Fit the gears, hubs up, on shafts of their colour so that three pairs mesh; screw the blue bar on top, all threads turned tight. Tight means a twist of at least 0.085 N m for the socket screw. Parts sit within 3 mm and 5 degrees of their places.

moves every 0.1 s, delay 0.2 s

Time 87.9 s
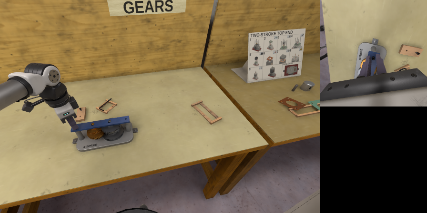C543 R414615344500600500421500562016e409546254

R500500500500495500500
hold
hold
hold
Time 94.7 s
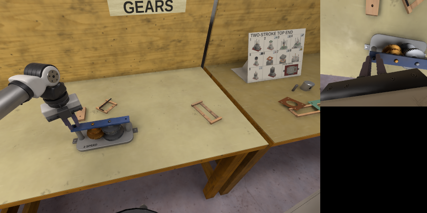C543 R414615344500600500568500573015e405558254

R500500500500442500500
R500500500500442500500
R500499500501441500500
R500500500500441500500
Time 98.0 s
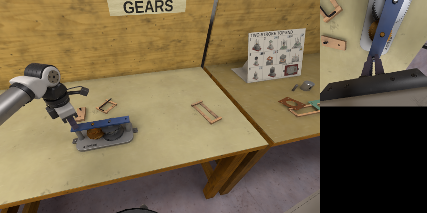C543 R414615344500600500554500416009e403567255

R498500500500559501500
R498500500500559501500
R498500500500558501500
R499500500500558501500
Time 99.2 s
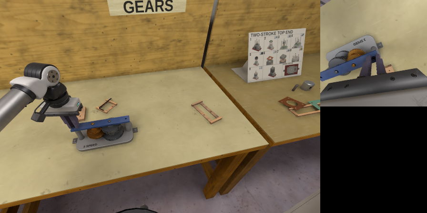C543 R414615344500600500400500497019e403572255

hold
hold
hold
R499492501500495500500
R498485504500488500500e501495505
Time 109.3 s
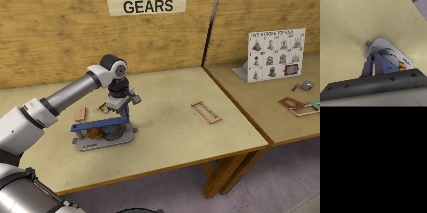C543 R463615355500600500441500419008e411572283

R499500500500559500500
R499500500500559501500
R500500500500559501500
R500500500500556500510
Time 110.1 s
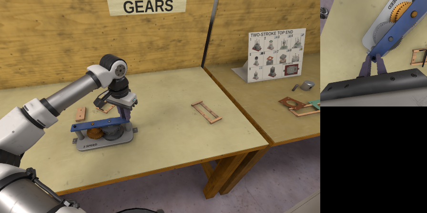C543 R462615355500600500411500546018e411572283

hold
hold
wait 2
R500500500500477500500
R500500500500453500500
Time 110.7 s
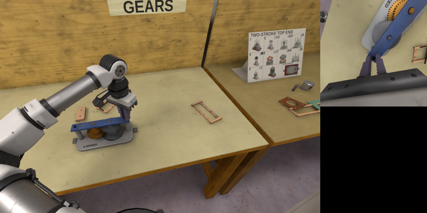C543 R462615355500600500412500548015e411572283

R500500500500442500500
R500500500500441500500
R500500500500441499500
R500500500500441499500
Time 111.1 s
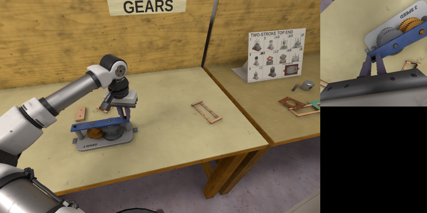C543 R462615355500600501401500488015e411569282

R500500500500441499500
R500499500500441500500
R500500500499441500500
R500500500500441499500
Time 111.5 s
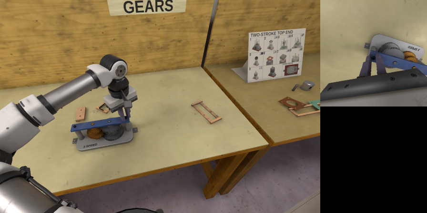C543 R462615355500600500443500418015e411565282

R500500500500441499500
R499500500500441500500
R500500500500441500500e502491500
R500500500500441500500
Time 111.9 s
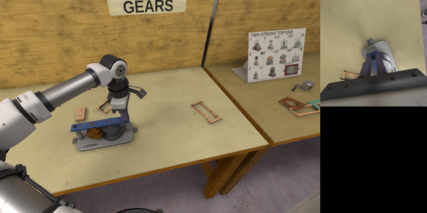C543 R462615355500600500522500402015e412560281

R500499500500441499500
R500499500500441500500
R500500500500441500500
R500500500500442500500
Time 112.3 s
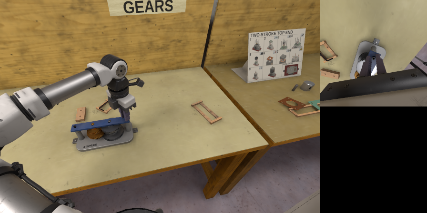C543 R462615355500600500587500451015e413556280

R500500500500441500500
R500500500500441500500e503488498
R500500500501441500500e500500499
R500500500501441500500
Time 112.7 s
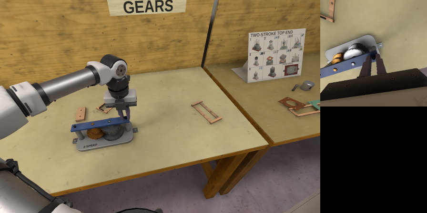C543 R462615355500600500595500532015e414550280

R500500500500441500500e501497499
R500499500500441499500e499502500
R500500500500441499500
R500500500500441500500
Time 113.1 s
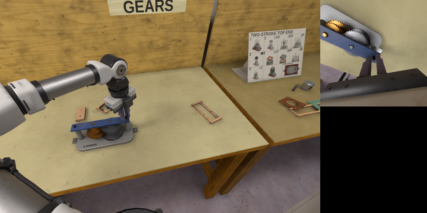C543 R462614355500600500540500592015e414549279

R500500500500441500500e506485499
R500499500500445500485
R499500500500463499500
R500500500500483500500
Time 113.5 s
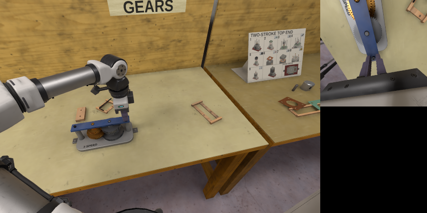C543 R462614355500600500459500591015e416544279

R501500500500495500500
hold
hold
hold
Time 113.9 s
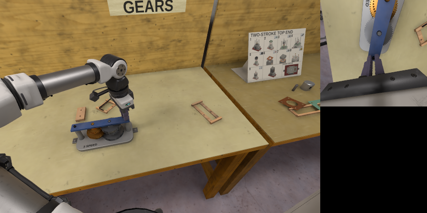C543 R462614355500600500438500579009e417543279

hold
R500500500500523500500
R500500500500546500500
R500500500500558500500
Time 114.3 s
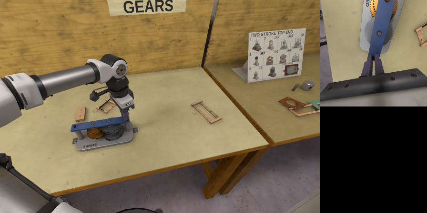C543 R462614355500600500440500580009e416544279

R501500500500558500500
R501500500500558500500
R501500500500559500500e494520503
R501500499500559500500
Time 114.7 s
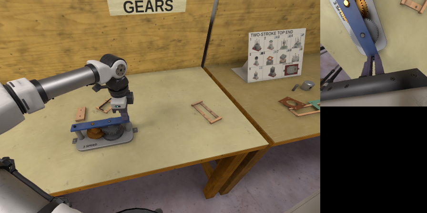C543 R462614355500600500515500599008e414550279

R501501499500559500500
R501500499500558500500
R500500499500558500500
R500500499500559500500
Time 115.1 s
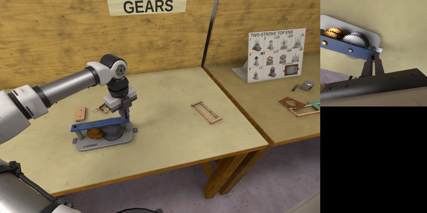C543 R462615355500600500584500555008e412557280

R500501499500559501500
R500501499500559501500
R500501499500558501500
R499501499499558500500e499514503
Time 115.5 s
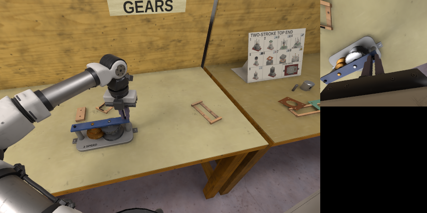C543 R463615355500600501597500476008e411562281

R499501499499559501500
R499501499500559501500
R499501499500558501500
R499501499500558500500
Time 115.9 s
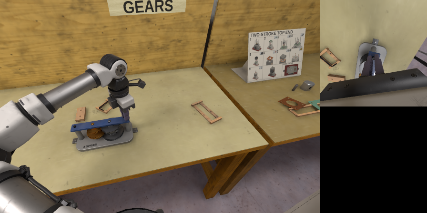C543 R463614355500600500556500417008e411566282

R499501500500558500500
R499501500500559501500
R499501500500559501500
R499501500500558501500e500496499
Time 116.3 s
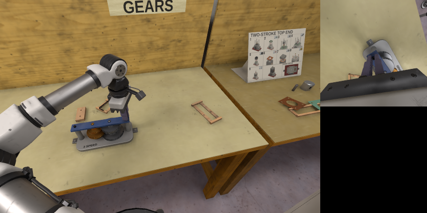C543 R463615355500600500468500405008e411570283

R499501500500558501500
R499501501500559501500
R499501501500559500500
R499501501500558500500
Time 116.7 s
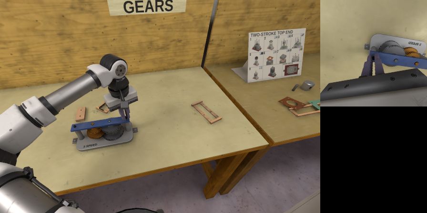C543 R463614355500600500408500460008e411570283

R500501501501555500510
R500501501501537500507
R500501501500517500500
R500501501500505501500
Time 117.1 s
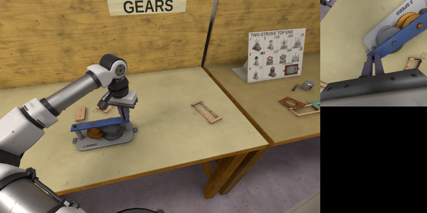C543 R462614355500600500407500537008e411572283

hold
hold
hold
hold
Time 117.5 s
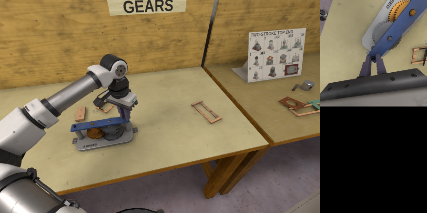C543 R462615355499600500410500544015e411572283

R500500500500477499500
R500500500500454499500
R500500500500442500500
R500500500500442500500
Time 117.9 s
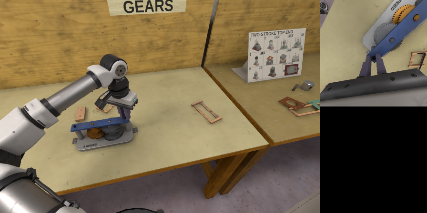C543 R462615355500600500401500515015e411571283

R500500500500442500500
R500500500500441500500
R500500500500441499500
R500499500500441499500
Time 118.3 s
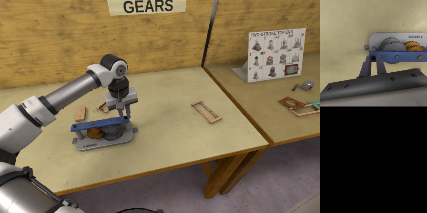C543 R463615355500600500422500437015e411567283

R499500499500442500500
R500500499500442500500
R500500500500441500500
R500500500500441499500
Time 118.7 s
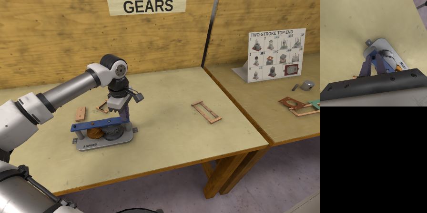C543 R462615355500600500493500400015e411563281

R500500500500442499500
R500500500500442500500
R500499501500441500500
R500500500500441500500
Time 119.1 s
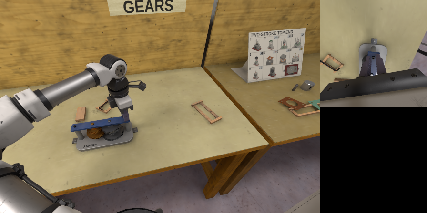C543 R462615355500600500569500428015e412558281

R500500500500442500500
R500500500500442500500
R500500500500442500500
R500500500500441500500e503487498
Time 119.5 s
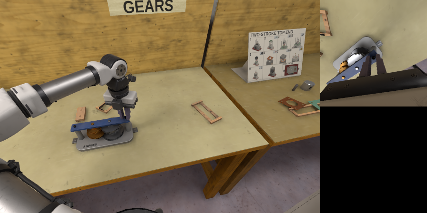C543 R462615355500600500600500502015e414552280

R500500500500441500500e499500499
R500500500501442500500e499503500
R500500500500442500500e500500499
R500500500500441500500e499502500
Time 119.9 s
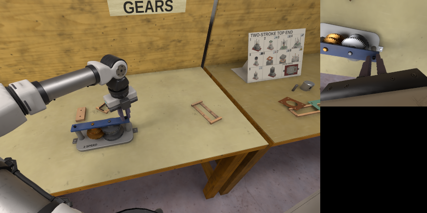C543 R462615355500600500566500575015e414550280

R500500500500441500500
R500500500500442500500
R500500500500442499500e505485498
R500499500500445499485
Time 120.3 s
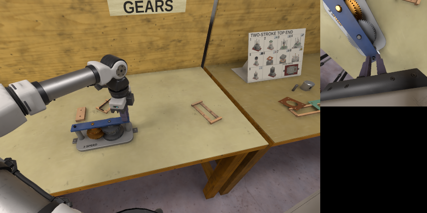C543 R462615355500600500490500599015e415548279

R500500500500462500500
R500500500500483500500
R500500500500495500500
R500500500500499500500
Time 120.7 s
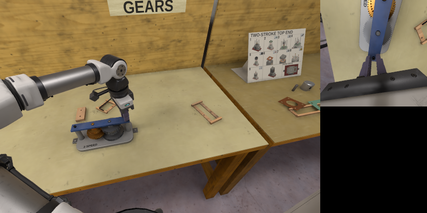C543 R462615355500600500439500580009e416543279

hold
hold
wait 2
R500500500500523500500
R500500500500546500500
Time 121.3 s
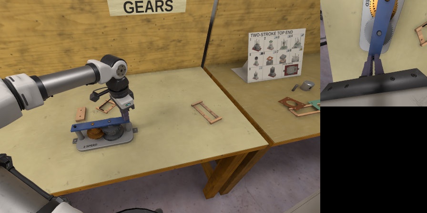C543 R462615355500600500439500579008e416543279

R500500500500558500500e493520502
R500500500500558500500
R500500500500558500500
R500500500500558500500
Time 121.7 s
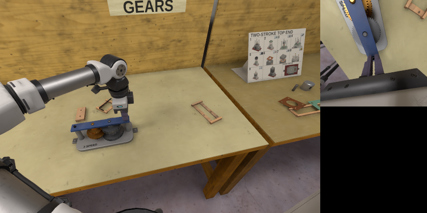C543 R462615355500600500506500600008e414550279

R500501500500559500500
R500501500500559500500
R500501499500558500500
R500500499500558500500e497515502
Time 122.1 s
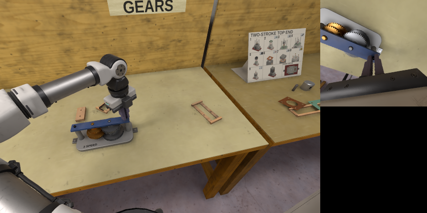C543 R462615355500600500578500563008e412556280

R500500499500559500500
R500501499500559500500
R500501499501558500500
R500501499500558500500
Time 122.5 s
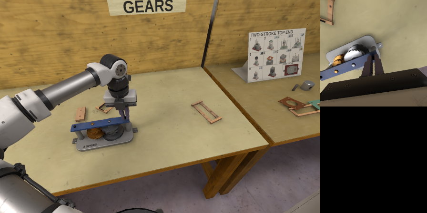C543 R463615355500600500600500496008e412560281

R499501499500559501500
R499501499500559501500
R499501499500558501500e499512502
R499501499500558501500
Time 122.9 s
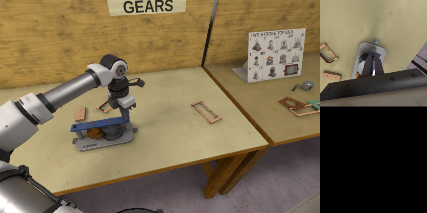C543 R463615355500600500556500417008e411565282

R499501500500558501500
R499501500500559501500
R499501500500559501500
R499501500500558501500
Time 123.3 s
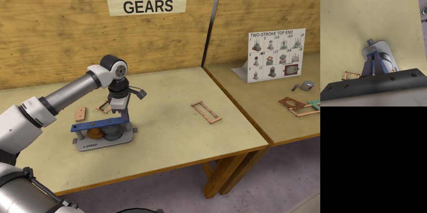C543 R463615355500600500477500403007e411570283

R499501500500558501500e500500500
R499501500500558501500e501493500
R499501500500559501500
R499501501500559501500
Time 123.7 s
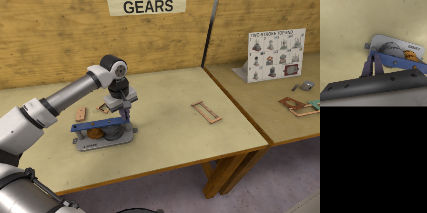C543 R463615355500600500413500451007e411570283

R499501501500559501500
R500501501500555500510
R500501501500537500508
R500501501501517500500
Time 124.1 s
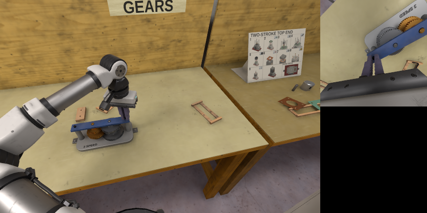C543 R462615355500600500405500530007e411572283

hold
R500501500500501500500
hold
hold
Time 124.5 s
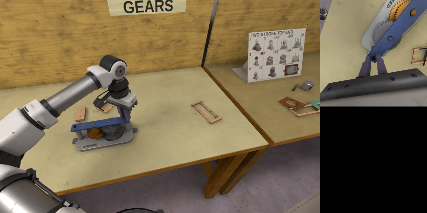C543 R462615355500600500410500544017e411572283

hold
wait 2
R500500500500477500500
R500500500500454500500
R500500500500442500500
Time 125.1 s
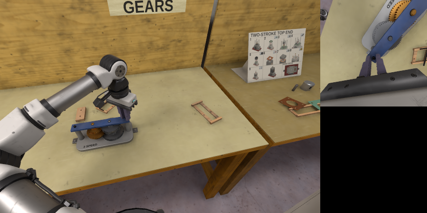C543 R462615355500600500409500542015e411572283

R500500500500441500500
R500500500500441500500
R500500500500442500500
R500500500500442499500
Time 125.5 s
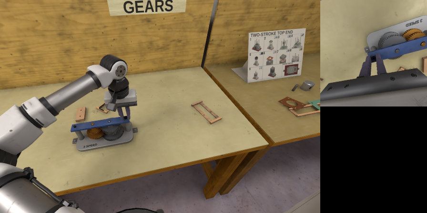C543 R462615355500600500407500464015e411568282

R500500500500441499500
R499500500500441500500
R500500500500442500500
R500499500500442500500
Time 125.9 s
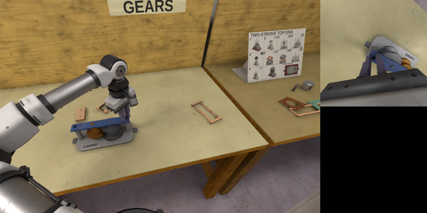C543 R462615355500600500464500407015e411564282

R500500500500441499500
R500500500500441499500
R500500500500441500500e501491498
R500500500500442500500
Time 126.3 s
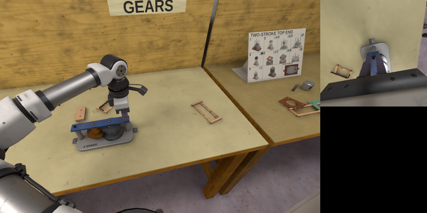C543 R462615355500600500544500410015e412559281

R500500500500442500500
R500500500500442500500
R500499500500441500500
R500500500500441500500
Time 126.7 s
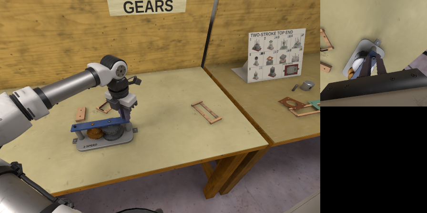C543 R462615355500600500596500471015e413554280

R500500500501441500500
R500500500501442500500e500499499
R500500500500442499500
R500500500500442499500e501497500
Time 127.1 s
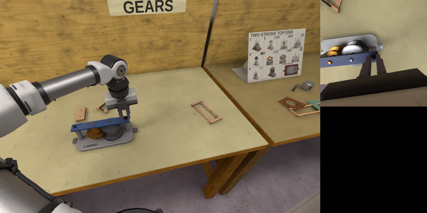C543 R462615355499600500586500552015e414550279

R500500500500441500500e500500500
R500500500500441500500e500502501
R500501500500441500500
R500500500500442500500
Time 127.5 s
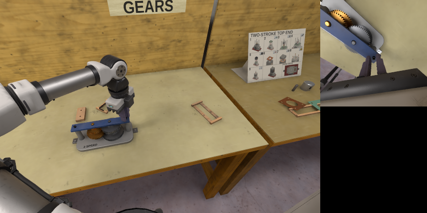C543 R462615355500600500520500598015e414550280

R501499500500445500485
R500500500500463499500
R499500500500483500500
R499500500500495500500
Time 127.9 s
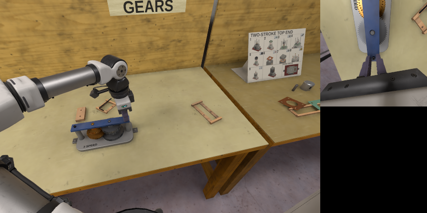C543 R463615355500600500445500583015e416544279

hold
hold
hold
hold
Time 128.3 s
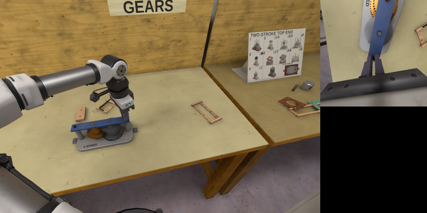C543 R462615355500600500438500579009e416543279

hold
R500500501500523500500e496511502
R500500501500546500500
R500500500500558500500
R500500500500559500500
R501500500500559500500
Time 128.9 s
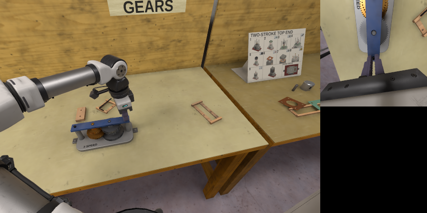C543 R462615355500600500474500597009e415548279

R501500500500559500500
R501500500500559500500
R500500499500559500500e496518502
R500500499500558500500
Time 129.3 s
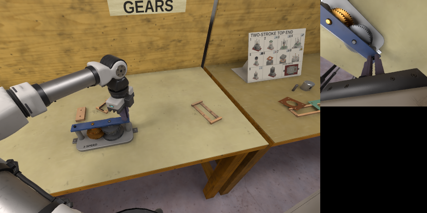C543 R462615355500600500554500584009e413554280

R500500499500558501500
R500500499500559501500
R500500499500559500500
R500500499500558500500
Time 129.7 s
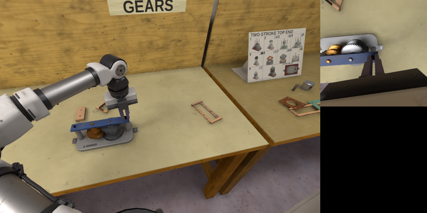C543 R462615355500600500599500517009e412560281

R500500499500558501500
R499500499500559501500
R499500499500559501500
R499500499500558501500
